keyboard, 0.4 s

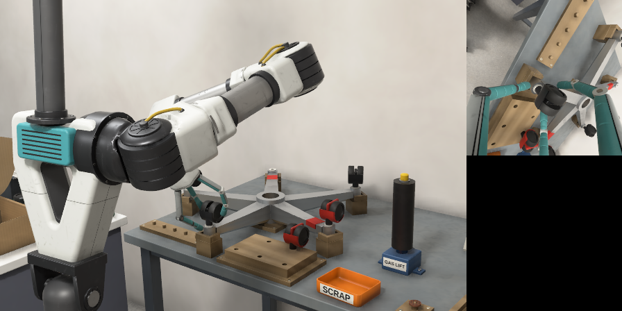R -88 623 1613, 34 84 43, 53 -55 65, 63, tips 0 -38 199, 32 17 199, -34 18 199. Base. Camera 727, -1 28 96, 100 4 0

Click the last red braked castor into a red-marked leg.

> a6 r14 s8 x1
